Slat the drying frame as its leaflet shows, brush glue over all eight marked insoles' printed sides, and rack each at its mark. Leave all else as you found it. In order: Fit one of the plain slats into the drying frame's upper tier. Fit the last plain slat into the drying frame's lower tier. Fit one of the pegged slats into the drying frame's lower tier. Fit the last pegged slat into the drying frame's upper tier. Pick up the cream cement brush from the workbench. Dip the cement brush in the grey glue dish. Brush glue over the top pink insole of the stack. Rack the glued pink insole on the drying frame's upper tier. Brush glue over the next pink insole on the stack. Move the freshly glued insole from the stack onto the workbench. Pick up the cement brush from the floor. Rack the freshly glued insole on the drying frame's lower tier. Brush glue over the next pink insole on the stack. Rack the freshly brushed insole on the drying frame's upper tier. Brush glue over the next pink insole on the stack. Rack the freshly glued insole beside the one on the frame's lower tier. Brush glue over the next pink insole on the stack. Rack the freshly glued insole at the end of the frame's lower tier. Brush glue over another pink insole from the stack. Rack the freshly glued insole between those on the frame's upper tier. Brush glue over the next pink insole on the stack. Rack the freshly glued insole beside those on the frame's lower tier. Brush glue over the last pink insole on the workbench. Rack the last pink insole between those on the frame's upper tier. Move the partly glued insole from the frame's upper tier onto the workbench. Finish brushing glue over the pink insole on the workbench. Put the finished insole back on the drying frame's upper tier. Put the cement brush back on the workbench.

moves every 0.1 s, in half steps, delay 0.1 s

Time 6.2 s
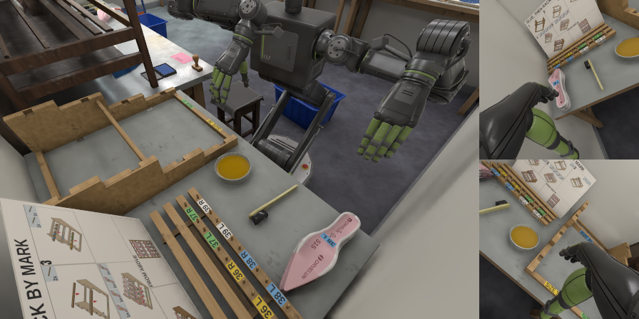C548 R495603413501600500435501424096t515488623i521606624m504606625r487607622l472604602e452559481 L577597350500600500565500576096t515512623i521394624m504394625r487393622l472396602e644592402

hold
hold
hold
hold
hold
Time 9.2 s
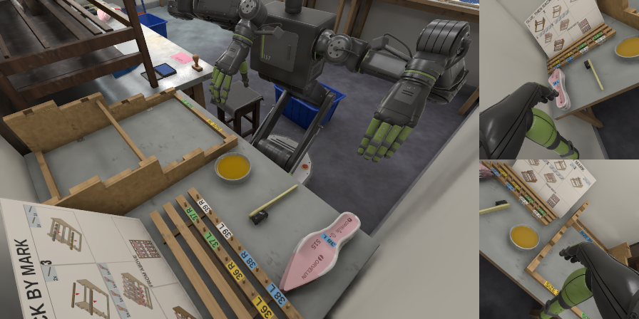C548 R495603413501600500435501424096t515488623i521606624m504606625r487607622l472604602e452559481 L577597350500600500565500576096t515512623i521394624m504394625r487393622l472396602e644592402

hold
hold
hold
hold
hold
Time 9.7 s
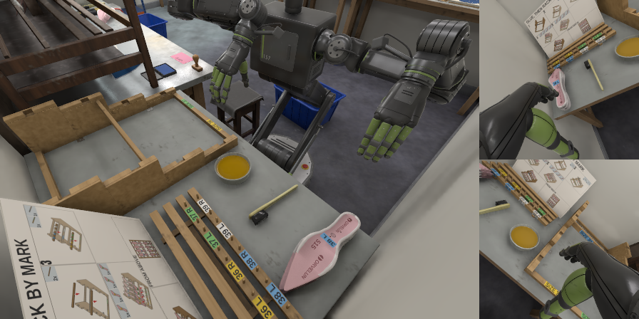C548 R495603413501600500435501424096t515488623i521606624m504606625r487607622l472604602e452559481 L577597350500600500565500576096t515512623i521394624m504394625r487393622l472396602e644592402

hold
hold
hold
hold
hold
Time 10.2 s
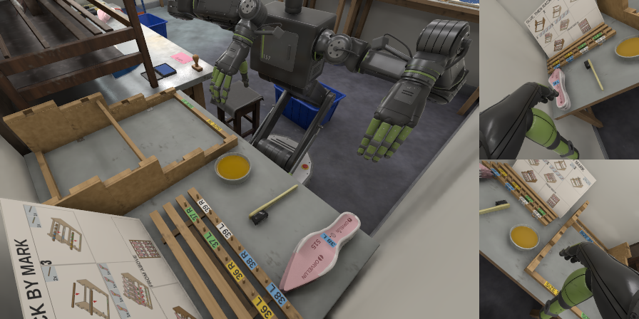C548 R495603413501600500435501424096t515488623i521606624m504606625r487607622l472604602e452559481 L577597350500600500565500576096t515512623i521394624m504394625r487393622l472396602e644592402

hold
hold
hold
hold
hold
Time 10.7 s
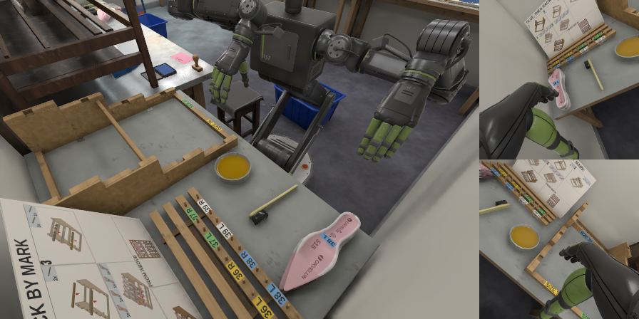C548 R495603413501600500435501424096t515488623i521606624m504606625r487607622l472604602e452559481 L577597350500600500565500576096t515512623i521394624m504394625r487393622l472396602e644592402

hold
hold
hold
hold
hold
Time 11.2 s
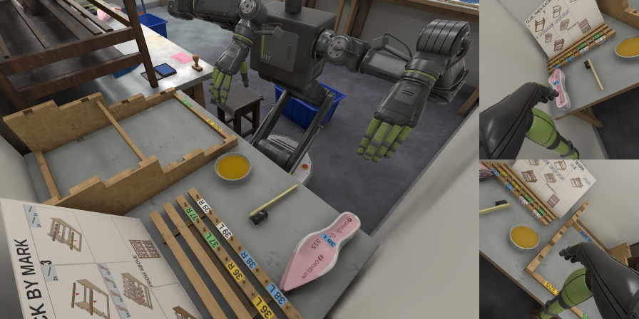C548 R495603413501600500435501424096t515488623i521606624m504606625r487607622l472604602e452559481 L577597350500600500565500576096t515512623i521394624m504394625r487393622l472396602e644592402

hold
hold
hold
hold
hold
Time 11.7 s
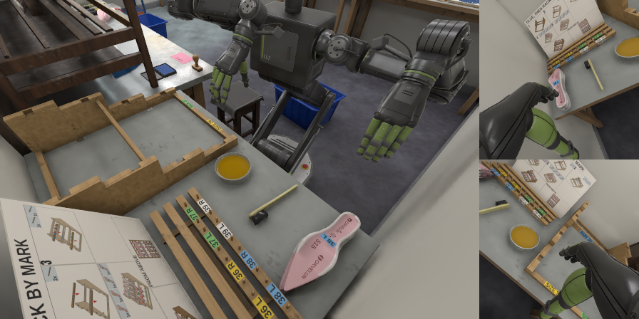C548 R495603413501600500435501424096t515488623i521606624m504606625r487607622l472604602e452559481 L577597350500600500565500576096t515512623i521394624m504394625r487393622l472396602e644592402

hold
hold
hold
hold
hold
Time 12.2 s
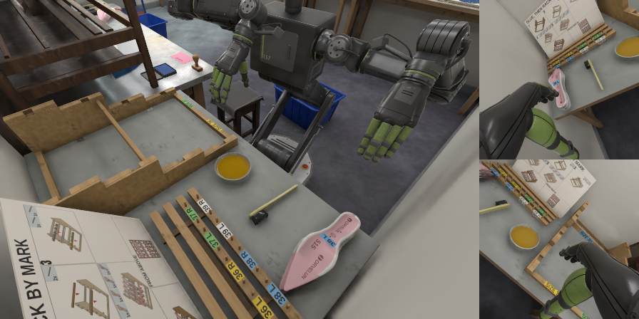C548 R495603413501600500435501424096t515488623i521606624m504606625r487607622l472604602e452559481 L577597350500600500565500576096t515512623i521394624m504394625r487393622l472396602e644592402

hold
hold
hold
hold
hold
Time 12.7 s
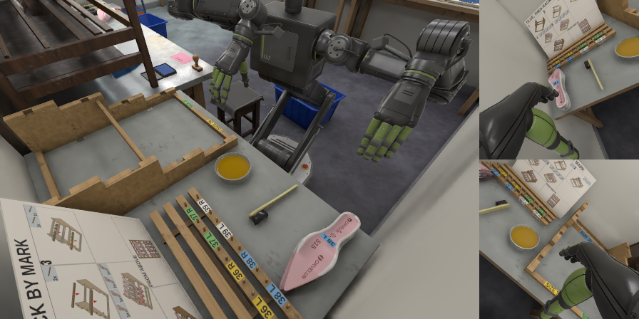C548 R495603413501600500435501424096t515488623i521606624m504606625r487607622l472604602e452559481 L577597350500600500565500576096t515512623i521394624m504394625r487393622l472396602e644592402

hold
hold
hold
hold
hold
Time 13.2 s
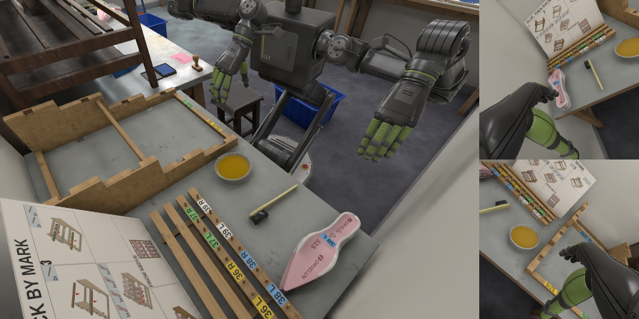C548 R495603413501600500435501424096t515488623i521606624m504606625r487607622l472604602e452559481 L577597350500600500565500576096t515512623i521394624m504394625r487393622l472396602e644592402

hold
hold
hold
hold
hold
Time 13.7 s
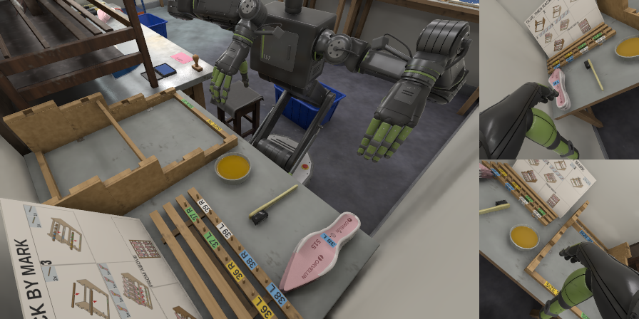C548 R495603413501600500435501424096t515488623i521606624m504606625r487607622l472604602e452559481 L577597350500600500565500576096t515512623i521394624m504394625r487393622l472396602e644592402

hold
hold
hold
hold
hold
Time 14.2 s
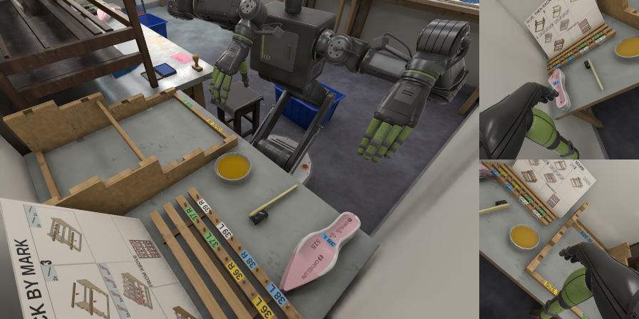C548 R495603413501600500435501424096t515488623i521606624m504606625r487607622l472604602e452559481 L577597350500600500565500576096t515512623i521394624m504394625r487393622l472396602e644592402

hold
hold
hold
hold
hold
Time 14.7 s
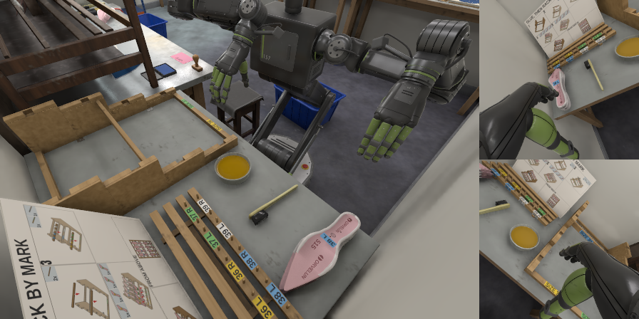C548 R495603413501600500435501424096t515488623i521606624m504606625r487607622l472604602e452559481 L577597350500600500565500576096t515512623i521394624m504394625r487393622l472396602e644592402

hold
hold
hold
hold
hold
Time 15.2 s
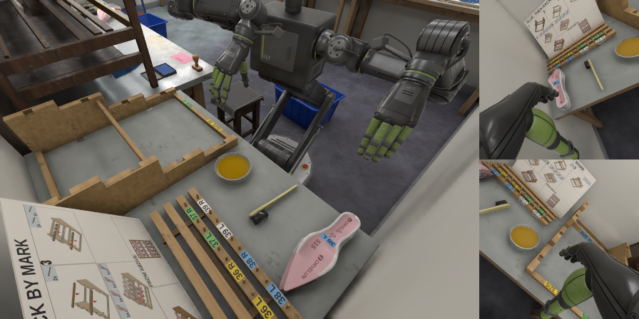C548 R495603413501600500435501424096t515488623i521606624m504606625r487607622l472604602e452559481 L577597350500600500565500576096t515512623i521394624m504394625r487393622l472396602e644592402

hold
hold
hold
hold
hold
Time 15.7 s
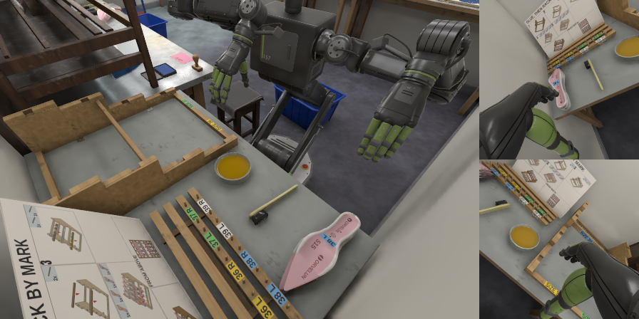C548 R495603413501600500435501424096t515488623i521606624m504606625r487607622l472604602e452559481 L577597350500600500565500576096t515512623i521394624m504394625r487393622l472396602e644592402

hold
hold
hold
hold
hold
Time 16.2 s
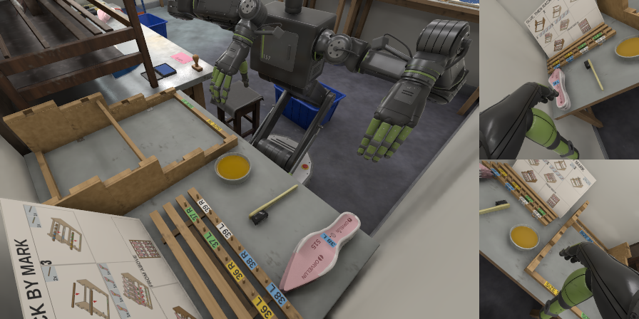C548 R495603413501600500435501424096t515488623i521606624m504606625r487607622l472604602e452559481 L577597350500600500565500576096t515512623i521394624m504394625r487393622l472396602e644592402

hold
hold
hold
hold
hold
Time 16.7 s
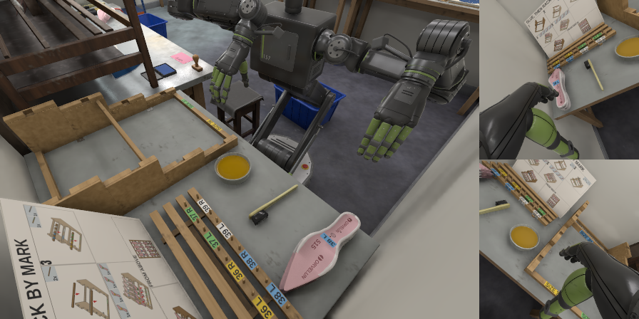C548 R495603413501600500435501424096t515488623i521606624m504606625r487607622l472604602e452559481 L577597350500600500565500576096t515512623i521394624m504394625r487393622l472396602e644592402

hold
hold
hold
hold
hold
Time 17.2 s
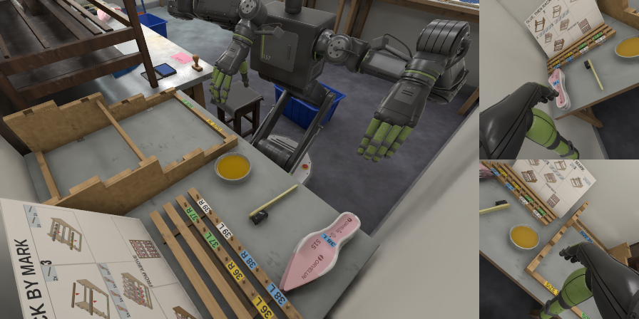C548 R495603413501600500435501424096t515488623i521606624m504606625r487607622l472604602e452559481 L577597350500600500565500576096t515512623i521394624m504394625r487393622l472396602e644592402

hold
hold
hold
hold
hold
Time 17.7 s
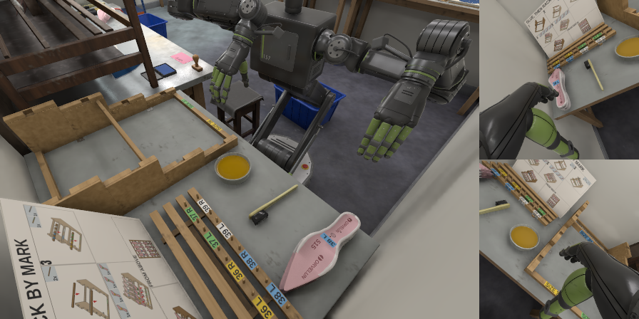C548 R495603413501600500435501424096t515488623i521606624m504606625r487607622l472604602e452559481 L577597350500600500565500576096t515512623i521394624m504394625r487393622l472396602e644592402

hold
hold
hold
hold
hold
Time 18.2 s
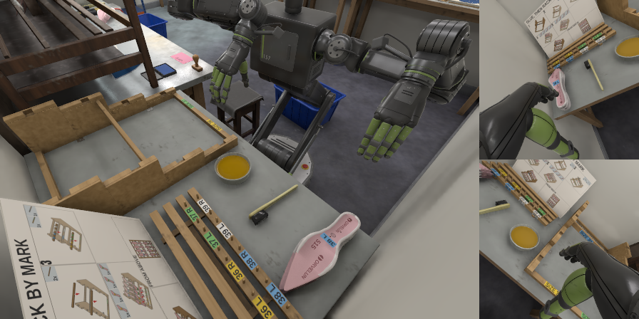C548 R495603413501600500435501424096t515488623i521606624m504606625r487607622l472604602e452559481 L577597350500600500565500576096t515512623i521394624m504394625r487393622l472396602e644592402

hold
hold
hold
hold
hold
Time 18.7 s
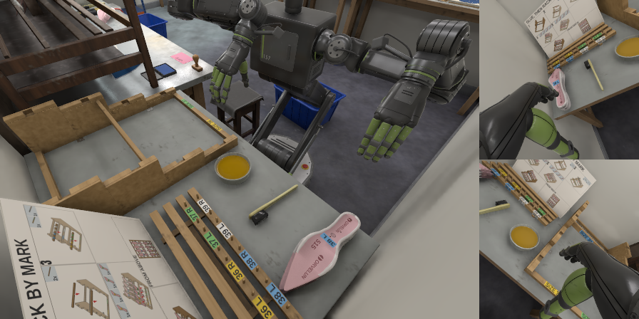C548 R495603413501600500435501424096t515488623i521606624m504606625r487607622l472604602e452559481 L577597350500600500565500576096t515512623i521394624m504394625r487393622l472396602e644592402

hold
hold
hold
hold
hold
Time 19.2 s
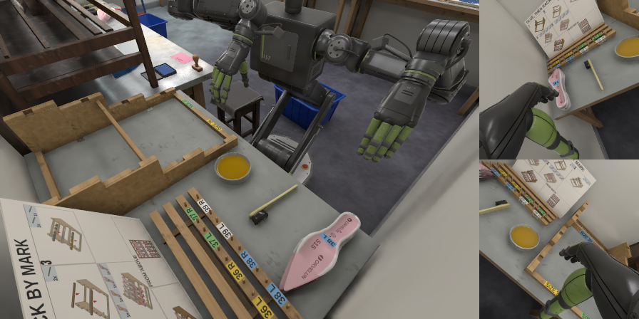C548 R495603413501600500435501424096t515488623i521606624m504606625r487607622l472604602e452559481 L577597350500600500565500576096t515512623i521394624m504394625r487393622l472396602e644592402

hold
hold
hold
hold
hold
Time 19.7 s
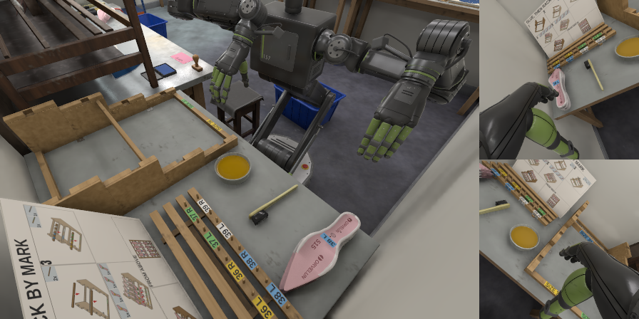C548 R495603413501600500435501424096t515488623i521606624m504606625r487607622l472604602e452559481 L577597350500600500565500576096t515512623i521394624m504394625r487393622l472396602e644592402

hold
R499496502 L500496503
R499488502e501488498 L500486503e497496497
R500474503e501474498 L497472503e498480499
R500460503e501462498 L497458503e500462500
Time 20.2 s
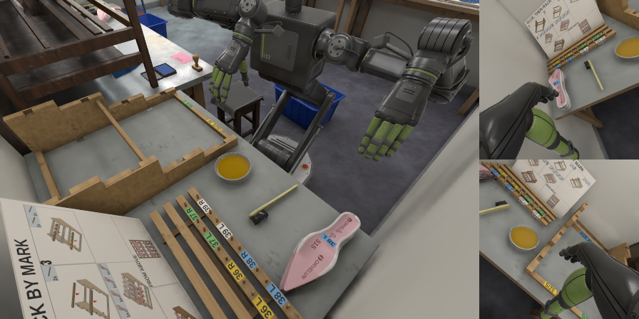C548 R495600412501600500435501424096t515488623i521606624m504606625r487607622l472604602e452556481 L577594350500600500565500576096t515512623i521394624m504394625r487393622l472396602e644590402

R499450504e503456500 L499448502e506444505
R497446503e503454500 L499446502e509434508
R499452502e503458497 L500452503e505450504
R500458503e503460497 L499458502e498466499
R500458503e503458497 L499456502e498462499
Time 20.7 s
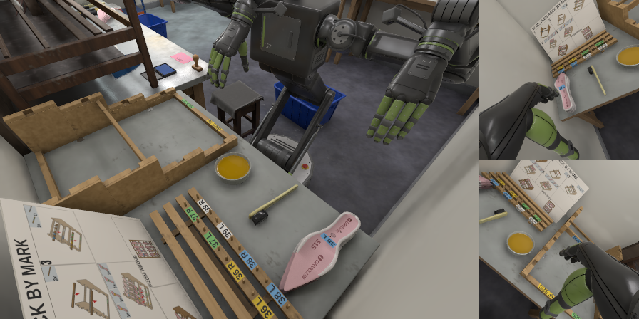C548 R495588413501600500434501424096t515488623i521606624m504606625r487607622l472604602e452545481 L578582350500600500565500576096t515512623i521394624m504394625r487393622l472396602e645575403

R500458503e501458498 L499454502e498464499
R500458503e501458498 L499458502e497466497
R500458503e501458498 L497456503e498462499
R500456503e501458498 L499454504e498462499
R500460503e501460498 L500458503e495472496
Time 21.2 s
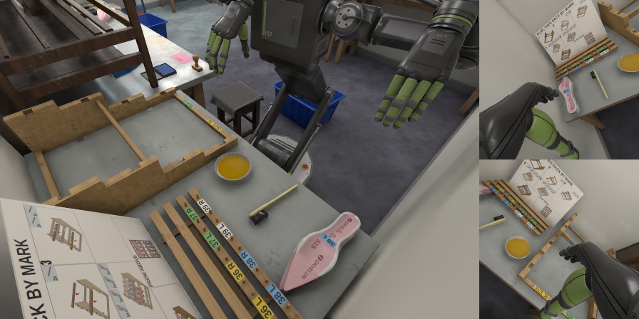C548 R495576412501600500435501424096t515488623i521606624m504606625r487607622l472604602e452533481 L577570350500600500565500576096t515512623i521394624m504394625r487393622l472396602e645564403

R500472503e500466497 L499470502e489492491
R500486503e500480497
Re500496497 L500496503
R499498504
hold
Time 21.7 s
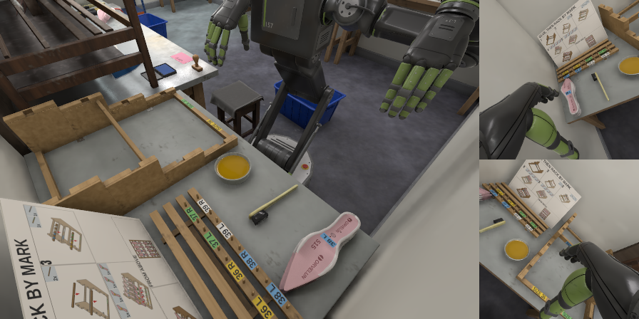C548 R495573412501600500435501424096t515488623i521606624m504606625r487607622l472604602e452529481 L577567350500600500565500576096t515512623i521394624m504394625r487393622l472396602e643564401

L499494504
hold
hold
L496498507499504502500
L492500515497506503500
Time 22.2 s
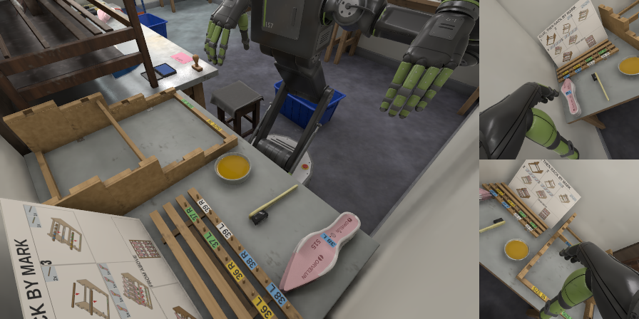C548 R495573413501600500435501424096t515488623i521606624m504606625r487607622l472604602e452529481 L577566350500600500566500575096t515512623i521394624m504394625r487393622l472396602e643564401

L490502518497508503500
L490502521497510503500
L485506529495514506500
L476510540493520508500
L469512550491528511500
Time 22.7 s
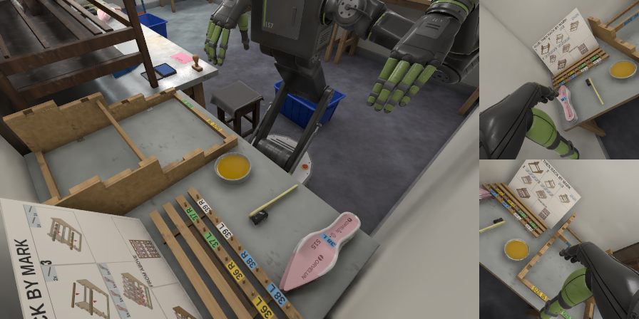C548 R495573413501600500435501424096t515488623i521606624m504606625r487607622l472604602e452529481 L573569357494600496574507567096t515512623i521394624m504394625r487393622l472396602e638576399

L466514558489532512500
L466516560489532512500
L466516560489534512500
L463518561491534513500
L464518559491534513500
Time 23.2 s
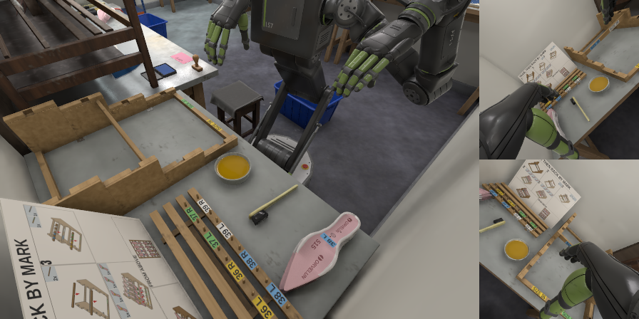C548 R495573413501600500435501424096t515488623i521606624m504606625r487607622l472604602e452529481 L562573372480597490589523539096t515512623i521394624m504394625r487393622l472396602e631594401

L464518559491534513500
L463516561491534513500
L463516561491532513500
L463518558491532513500
L463518558490534515500
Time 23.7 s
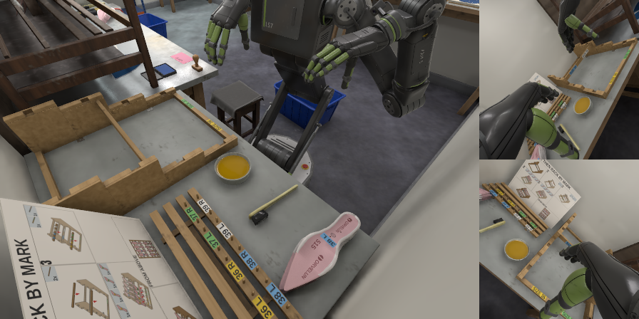C548 R495573413501600500435501424096t515488623i521606624m504606625r487607622l472604602e452529481 L551579387464593489593537507096t515512623i521394624m504394625r487393622l472396602e623608405

L464518559488534514500
L464518559489534512500
L463516558491534513500
L463516558491534513500
L464518556491532513500
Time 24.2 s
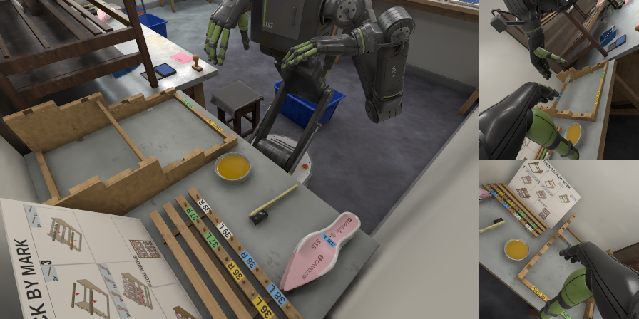C548 R495573413501600500435501424096t515488623i521606624m504606625r487607622l472604602e452529481 L540584403450586494584547474096t515512623i521394624m504394625r487393622l472396602e615618411

L464518556490532515500
L464518556490534515500
L463516558490534515500
L464518556491532513500
L464518556491532513500e462526522
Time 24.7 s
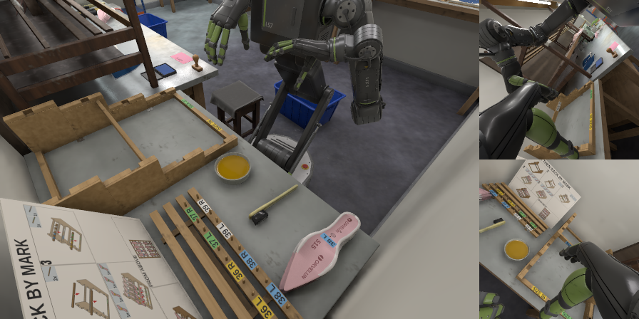C548 R495573413501600500435501424096t515488623i521606624m504606625r487607622l472604602e452529481 L529589418438579503565553445096t515512623i521394624m504394625r487393622l472396602e607626418

L464518556488534514500e460522521
L463516555488534514500e462518520
L463516555491532513500
L463518555491532513500
L463518555490532515500
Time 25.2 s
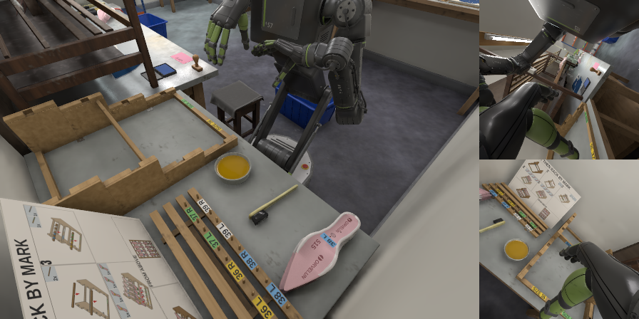C548 R495573413501600500435501424096t515488623i521606624m504606625r487607622l472604602e452529481 L519594434432571516537553423096t515512623i521394624m504394625r487393622l472396602e596631423

L463516555490532515500
L463516555489532512500
L466514548491528511500
L476510537495522509500
L485506524496514507500
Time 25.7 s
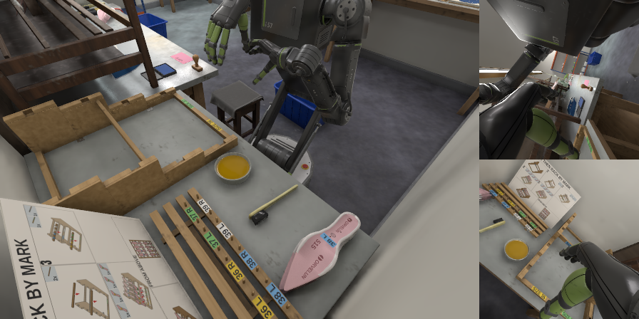C548 R494573413501600500435501424096t515488623i521606624m504606625r487607622l472604602e452528481 L509598447430566529509548413096t515512623i521394624m504394625r487393622l472396602e587633426

L492504515497508503500e483504507
L495502512499506502500
L494500510499506502500
L494500510497504503500
L494502510497504503500
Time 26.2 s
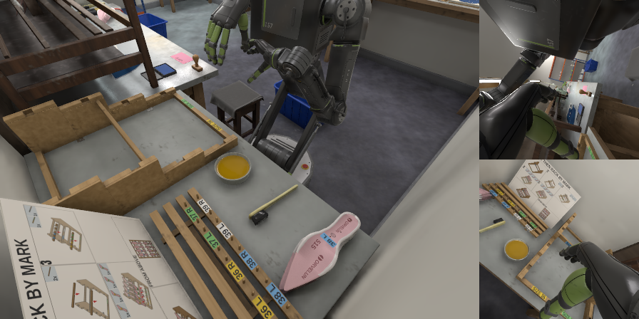C548 R495573413501600500435501424096t515488623i521606624m504606625r487607622l472604602e452529481 L507599450431564532502546411096t515512623i521394624m504394625r487393622l472396602e583633427

hold
hold
hold
hold
hold
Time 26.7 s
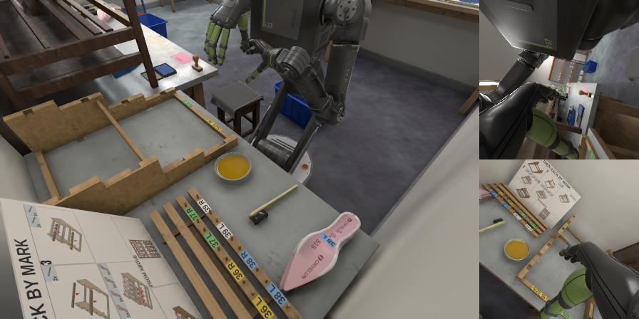C548 R495573413501600500435501424096t515488623i521606624m504606625r487607622l472604602e452529481 L506599451431564533500546411096t515512623i521394624m504394625r487393622l472396602e583633427

L502498504
hold
hold
L500498503
hold
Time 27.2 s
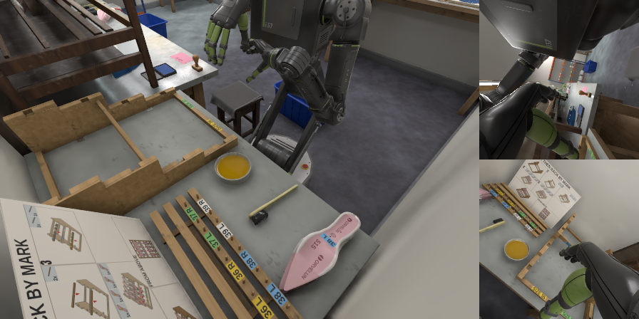C548 R495573413501600500435501424096t515488623i521606624m504606625r487607622l472604602e452529481 L507599451431564533500546411096t515512623i521394624m504394625r487393622l472396602e583633427

hold
B501501501
B505506504
B512514508
B520522513
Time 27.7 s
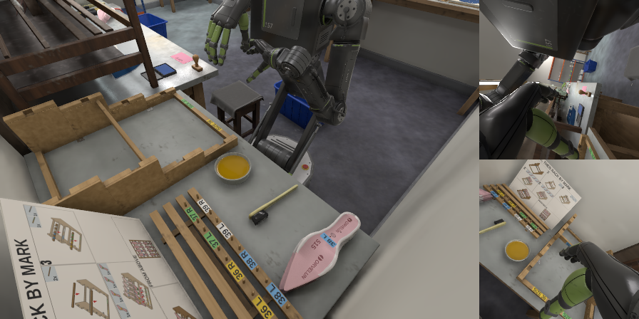C548 R496572410501600500435500424096t515488623i521606624m504606625r487607622l472604602e453529476 L507599448430564531502545411096t515512623i521394624m504394625r487393622l472396602e584633424

B527530518
L502500491 B533538523
B538543526
B541546528
B542549530
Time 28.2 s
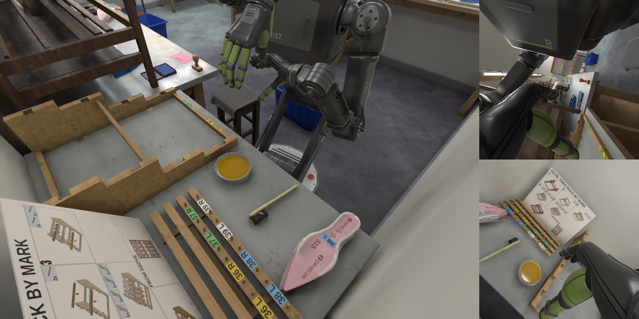C548 R509573376501600500442501418096t515488623i521606624m504606625r487607622l472604602e460529440 L517599416428564525509545411096t515512623i521394624m504394625r487393622l472396602e595633399

B542549530
B542548529
B539545527
B535540525
B530534521
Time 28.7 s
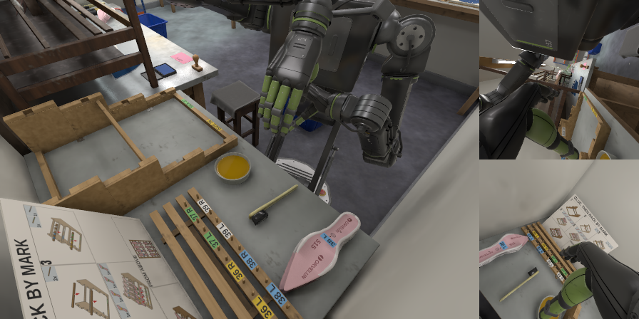C548 R528573339500600501451501413096t515488623i521606624m504606625r487607622l472604602e472529398 L532599379425564518519546413096t515512623i521394624m504394625r487393622l472396602e612633372

B524527517
B517519512
B510511506
hold
hold
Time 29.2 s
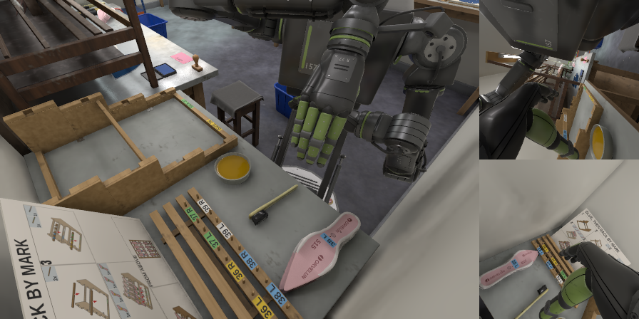C548 R536573326500600501455501411096t515488623i521606624m504606625r487607622l472604602e478528383 L538599366425564515522546414096t515512623i521394624m504394625r487393622l472396602e618634362

hold
hold
hold
hold
hold
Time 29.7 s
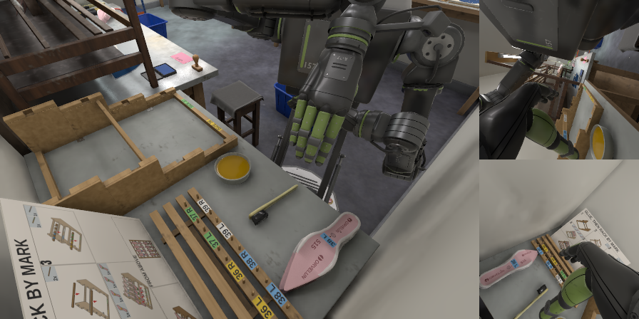C548 R536573326501600501455501411096t515488623i521606624m504606625r487607622l472604602e478529382 L538599367425564515522546414096t515512623i521394624m504394625r487393622l472396602e618633362

hold
hold
hold
R502500501500502497500
R504502501501502493500
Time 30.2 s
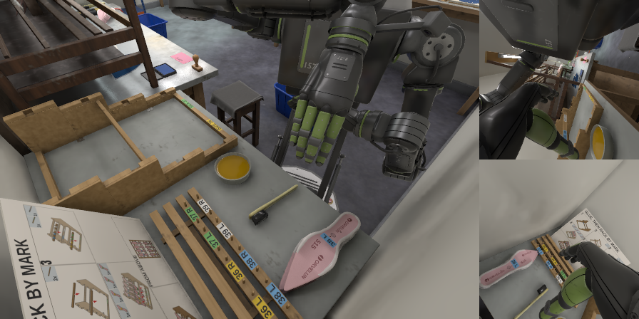C548 R536573326501600500454501411096t515488623i521606624m504606625r487607622l472604602e478529382 L538599367425564515522546414096t515512623i521394624m504394625r487393622l472396602e618633362

R507504504502504486500
R513506506504508480500e492504503
R518508507507512471500e489508504
R520508507507516464500e483514504
R525510508510520458500e482516505
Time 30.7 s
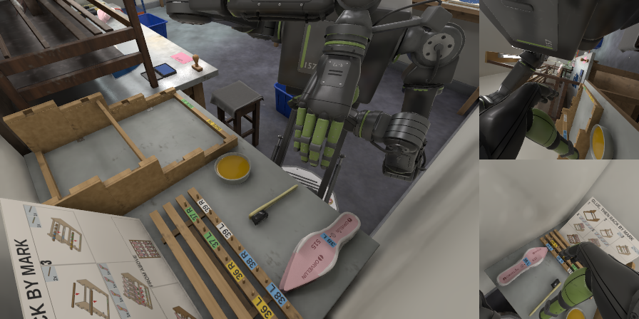C548 R541575327524597504448516416096t515488623i521606624m504606625r487607622l472604602e475531383 L538599367425564515522546414096t515512623i521394624m504394625r487393622l472396602e618633362

R529508509512522452500e481518507
R532502509516528448500e478524507
R533494510519532442500e475528507
R535488509524538436500e472530510
R534480506531542431500e471532512
